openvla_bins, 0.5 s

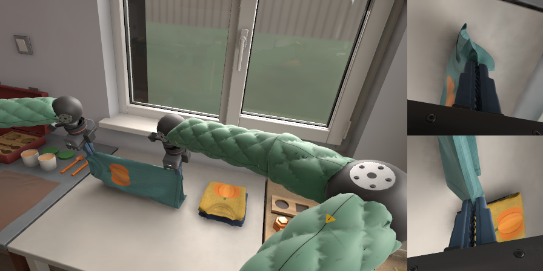R -88 123 866, 1 68 73, 26 -71 66, 4. L -426 60 932, 1 68 73, 26 -71 65, 3. Base. Camera 686, 7 -89 -46

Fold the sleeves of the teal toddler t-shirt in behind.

117 174 109 148 132 124 10 116 174 108 149 132 124 9 128 128 128
